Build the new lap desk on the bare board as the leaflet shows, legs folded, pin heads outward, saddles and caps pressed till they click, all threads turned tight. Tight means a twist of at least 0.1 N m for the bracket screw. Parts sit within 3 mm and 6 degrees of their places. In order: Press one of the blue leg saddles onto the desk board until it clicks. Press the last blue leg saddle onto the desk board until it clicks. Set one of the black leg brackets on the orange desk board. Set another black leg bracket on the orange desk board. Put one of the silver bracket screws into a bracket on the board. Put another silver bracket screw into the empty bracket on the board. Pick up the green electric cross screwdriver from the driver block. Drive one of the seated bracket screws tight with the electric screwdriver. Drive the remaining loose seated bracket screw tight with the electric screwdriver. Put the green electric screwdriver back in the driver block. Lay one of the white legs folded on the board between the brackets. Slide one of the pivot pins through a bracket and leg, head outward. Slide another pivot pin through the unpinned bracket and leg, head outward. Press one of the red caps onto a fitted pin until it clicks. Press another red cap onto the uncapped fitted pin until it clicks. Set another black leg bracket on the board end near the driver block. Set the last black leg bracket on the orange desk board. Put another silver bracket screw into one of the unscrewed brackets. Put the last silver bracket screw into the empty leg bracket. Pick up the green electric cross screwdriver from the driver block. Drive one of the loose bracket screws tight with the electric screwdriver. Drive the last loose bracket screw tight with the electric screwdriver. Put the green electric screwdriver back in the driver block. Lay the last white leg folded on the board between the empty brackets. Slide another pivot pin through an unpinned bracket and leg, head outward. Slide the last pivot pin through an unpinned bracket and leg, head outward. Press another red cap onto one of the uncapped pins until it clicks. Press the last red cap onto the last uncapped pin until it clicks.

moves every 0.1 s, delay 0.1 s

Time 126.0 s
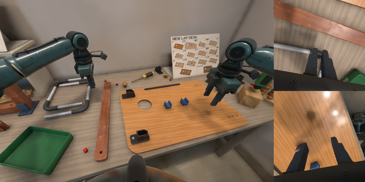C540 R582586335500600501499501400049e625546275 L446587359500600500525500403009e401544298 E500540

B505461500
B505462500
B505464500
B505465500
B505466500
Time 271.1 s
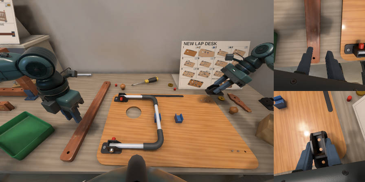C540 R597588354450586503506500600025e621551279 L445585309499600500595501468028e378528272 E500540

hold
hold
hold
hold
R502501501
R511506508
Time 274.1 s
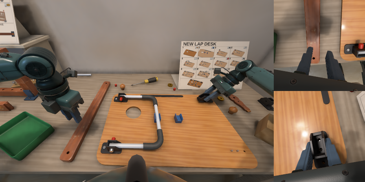C540 R596606359448585503502498600025e617559283 L445585309500600500595500468028e379528273 E500540

hold
R500506499
R500501500
R501499499
R502499499
R502500500
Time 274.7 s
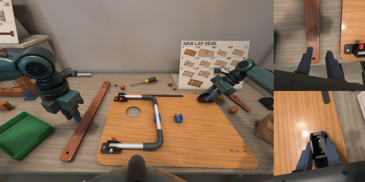C540 R596606358448586502502499600025e617558283 L445585309500600500595500468028e378528272 E500540

R501502501
R500503500e501497500
R500505500
R500506499
R500506499
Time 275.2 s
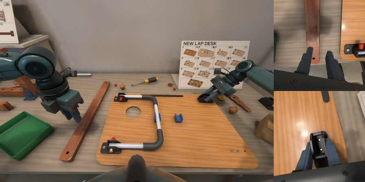C540 R596607359448586502502499600025e617558283 L445585309500600500595500468028e378528272 E500540

hold
R500503499
hold
hold
R500503499500500500524
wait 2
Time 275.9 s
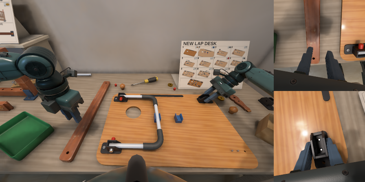C540 R596608359449586502502499600034e617558283 L445585309500600500595500468028e378528272 E500540

hold
hold
hold
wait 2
R500483500
R501468500499501500500
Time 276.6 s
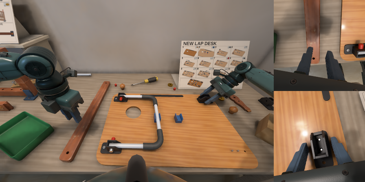C540 R596608358449586502502499600049e617558283 L445585309500600500595500468028e378528272 E500540

R503471500496506498500
R505485499493512496500
R506492499491515495500
R507493498491516495500
R507493498491516495500
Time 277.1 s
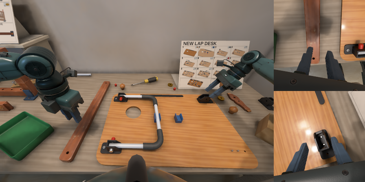C540 R598597358454589502519508598049e619554283 L445585309500600500595500468028e378528272 E500540

R508494498492516495503
R509494498493515494500
R509494498493515494500
R509494498493516495500
R509495498493517495500
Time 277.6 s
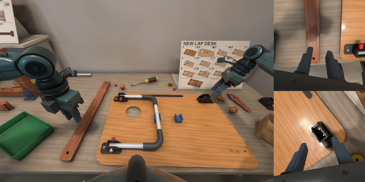C540 R603594357463593501547518586052e619551282 L445585309500600500595500468028e378528272 E500540

R510495498493517494500e501492499
R510495498494516494503
R510495498495516494500
R511496497495517495500
R511495497495517495500
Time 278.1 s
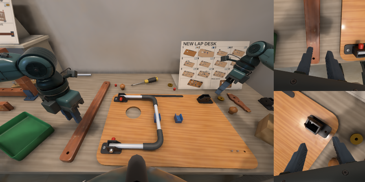C540 R608592356473596500573520565055e620548282 L445585309500600500595500468028e378528272 E500540

R512495497496517494500
R513495497496517494500
R515495496496517494500
R515495496497517494500
R515495496498517494500
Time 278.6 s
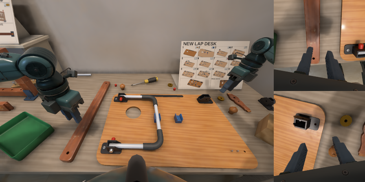C540 R615589354483599500591516538055e621546280 L445585309500600500595500468028e378528272 E500540

R517495496498517494500
R519496495498517494500
R521496495498518494500
R522495494499518494500
R523495494500517494500e505494494
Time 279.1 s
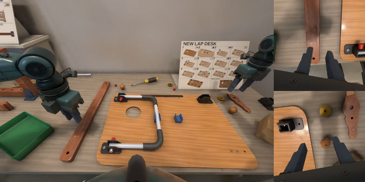C540 R624587352494600500600506506055e623545278 L445585309500600500595500468028e378528272 E500540

R523496494500516494500e505495494
R515498496500510497500e503497497
R505500499500504499500
R500500500
hold
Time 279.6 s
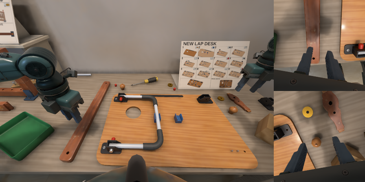C540 R632585350500600501599500487055e624543276 L445585309500600500595500468028e378528272 E500540

R500500500
B501497500
B502493500
B503486500
B504481500
B505475500
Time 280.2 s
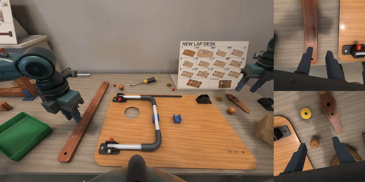C540 R632585349500600500599500488055e625543276 L445585309500600500595500468028e379528272 E500540

B506472500
B507468500
B507465500
B507463501
B508463501
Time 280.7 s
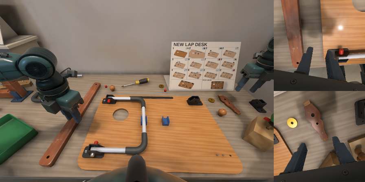C540 R632585350500600500599500488055e624543276 L445585309500600500595500468028e379528272 E500540

B508463500
B508464500
B507466500
B506469500
B505472500
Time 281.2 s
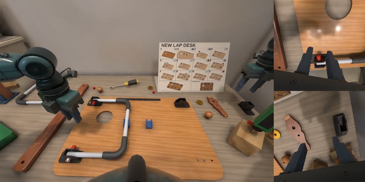C540 R632585350500600500599500488055e624543276 L445585309499600500595501468028e378528272 E500540

B505476500
B504482500
B503487500
B502493500
hold
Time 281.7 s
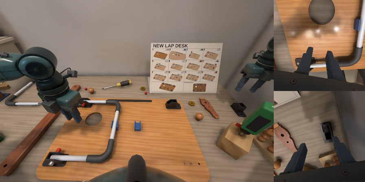C540 R632585350500600500599500488055e624543276 L445585309499600500595501468028e378528272 E500540

hold
hold
hold
hold
R506513499
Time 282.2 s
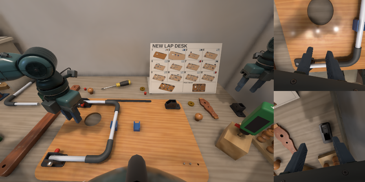C540 R632585350500600500599500488055e624543276 L445585309500600500595500468028e378528272 E500540

R511527498
R513535497
R511532498
R507520498
hold
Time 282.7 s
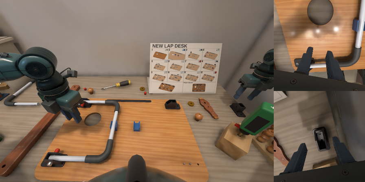C540 R637599349500600500599500488055e625547275 L445585309500600500595500468028e378528272 E500540

hold
R499500500499500500500
hold
R500500501
hold
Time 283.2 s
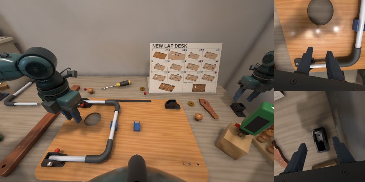C540 R637600348500600500599500488055e625548275 L445585309500600500595500468028e378528272 E500540

hold
R499510494501499500500
R498520489501498500500
R499524488500497500500
R498520492
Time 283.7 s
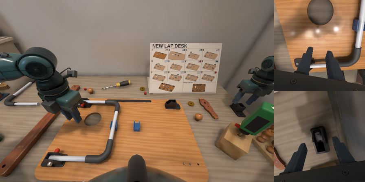C540 R637605346500600500599500489055e626549272 L445585309500600500595500468028e378528272 E500540

R498517495500499501500
R500514498
R501509499
hold
hold
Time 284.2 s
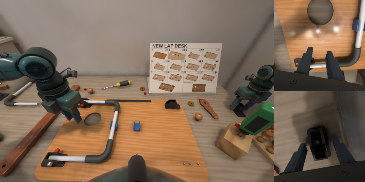C540 R636612344499600500600501491055e627552270 L445585309500600500595500468028e378528272 E500540

hold
R500500500500500500460
R500500500500500500460
R500500500500500500460
R500500500500500500460
hold
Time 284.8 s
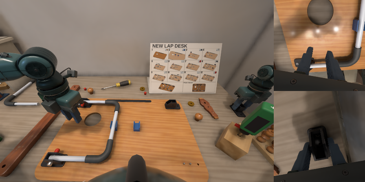C540 R636612344499600500600501491031e627552270 L445585309500600500595500468028e378528272 E500540

hold
hold
hold
R500490500
R499481501500499500500
R497479502500492499500
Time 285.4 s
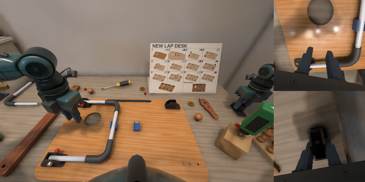C540 R636609344499600500600501491025e627551270 L445585309499600500595500468028e378528272 E500540

R494483503500484499500
R492485503500481500500
R492486503500481500500e499494504
R491487504500481499500e499492503
R491488504500480499500
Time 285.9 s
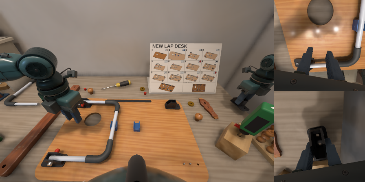C540 R633601345500600500598500520025e627549271 L445586309500600500595500468028e378528272 E500540

R491489504499480500500
R490489504499480500500
R490489504500481500500
R490490504500481500500
R490490503500480500500
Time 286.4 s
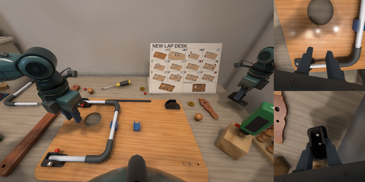C540 R628595348501600500585499553025e626546273 L445585309500600500595500468028e378528272 E500540

R489491504500480500500
R489491504500481500500
R489491504500481500500
R488491504500481500500
R488491504500480500500
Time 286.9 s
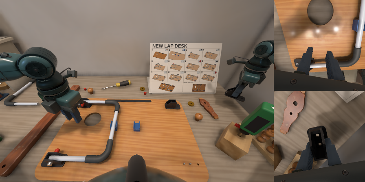C540 R622590349501600500561499579025e625545275 L445585309500600500595500468028e378528272 E500540

R487491505499480500500
R486490505499481500500
R485490505500481500500
R484490505500481500500
R483489506500481500500e495494508
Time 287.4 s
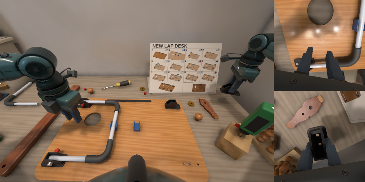C540 R615585352501600500529500596025e623544279 L445585309500600500595500468028e378528272 E500540

R481488507500481500500e493493509
R479488506500480501500e493494508
R477488507500480501500e491495512
R475485508500481500500e490495511
R476485507500482500500e490493511
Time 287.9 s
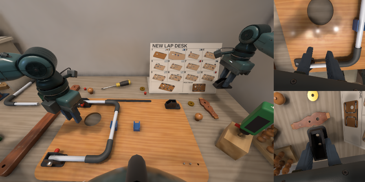C540 R604578356500600500494500600025e619541283 L445585309499600500595501468028e378528272 E500540

R485491504500488500500
R495498502
hold
R500500500
hold
hold
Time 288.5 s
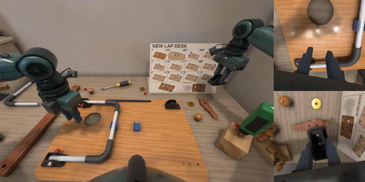C540 R599576357500600500480500598025e616540287 L445586309500600500595500468028e378528272 E500540

hold
R501500499
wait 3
B499501500
B497504498
B494508496
